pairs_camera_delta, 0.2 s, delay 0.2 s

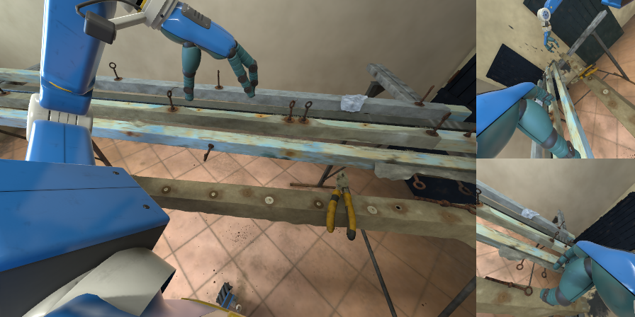R 520 17 288, -10 65 76, 49 -63 60, 29, tips 15 17 124, 15 78 125, 6 44 74. L -34 -126 350, 8 55 83, -100 8 5, 96, tips 15 13 123, 21 -106 124, 4 -107 125. Camera 1508, 0 -69 -72

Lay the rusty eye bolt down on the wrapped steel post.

done
